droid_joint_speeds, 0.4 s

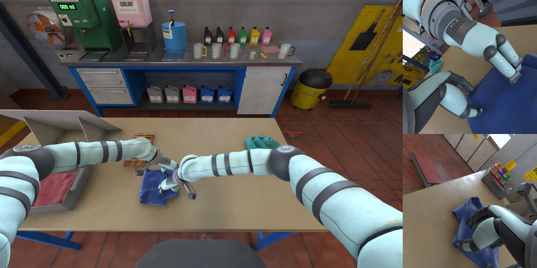R joints 66 13 -92 78 84 -37 -3, 349 129 868, 0 0 -100, 0 100 0, 35, tips 13 16 105, 18 63 106, 3 63 105. L joints 61 47 -89 81 128 -41 -58, 435 134 868, 0 0 -100, 0 100 0, 34, tips 12 -16 104, 18 -63 105, 3 -63 105. Torso joints 371. Base. Head 0 45. Camera 87 2 1503, 69 0 -72, 0 -100 0

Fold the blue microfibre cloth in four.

[-0.02, -0.02, 0.00, -0.04, 0.00, 0.01, -0.03, 0.57, 0.000, 0.000, 0.000, 0.000, 0.000, 0.000, 0.000, 0.000, 0.000, -0.03, -0.03, 0.01, -0.04, 0.00, -0.01, -0.03, 0.57, 0.000, 0.000, 0.000, 0.000, 0.000, 0.000, 0.000, 0.000, 0.000, 0.000, 0.000, 0.000, 0.000, 0.00, 0.00]
